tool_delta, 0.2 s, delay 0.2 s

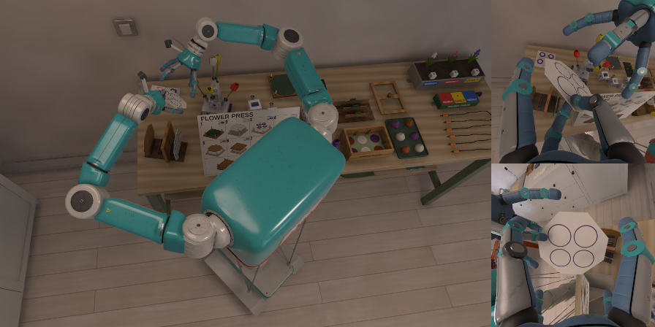R -208 966 803, -51 67 -54, 47 74 48, 126, tips 0 -83 117, 82 0 117, 0 82 117, -82 0 118. L -249 962 726, 18 70 69, 53 -66 53, 0, tips 0 3 121, 76 0 122, 0 -5 122, -76 0 122. Base. Camera 1390, 4 89 45, 100 -4 0

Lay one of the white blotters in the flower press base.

R499499510499500501500t500501501i499500500m500499500r501500500 L500500500500500500501t500474477i500500500m500536461r500500500
